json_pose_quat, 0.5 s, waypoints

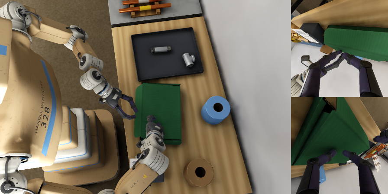R 491 -76 107, 18 58 -80, -48 76 44, 16, tips 0 -17 146, 0 16 146. L 401 -29 136, 62 -50 -60, 37 86 -34, 16, tips 0 16 146, 0 -16 146. Base. Camera 393 -334 1181, 6 33 -94, 99 -15 1
{"right": {"position": [0.491, -0.076, 0.107], "rotation": [0.161, -0.215, 0.924, 0.274], "gripper": 0.016, "thumb": [0.000, -0.017, 0.146], "index": [0.000, 0.016, 0.146]}, "left": {"position": [0.401, -0.029, 0.136], "rotation": [0.380, 0.105, 0.888, -0.238], "gripper": 0.016, "thumb": [0.000, 0.016, 0.146], "index": [0.000, -0.016, 0.146]}, "base": [0.000, 0.000, 0.000]}

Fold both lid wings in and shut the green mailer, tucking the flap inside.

{"right": {"position": [0.491, -0.079, 0.108], "gripper": 0.019, "thumb": [0.000, -0.020, 0.148], "index": [0.000, 0.017, 0.146]}, "left": {"position": [0.438, -0.029, 0.114], "rotation": [0.295, 0.063, 0.930, -0.208], "thumb": [0.000, 0.017, 0.146]}}
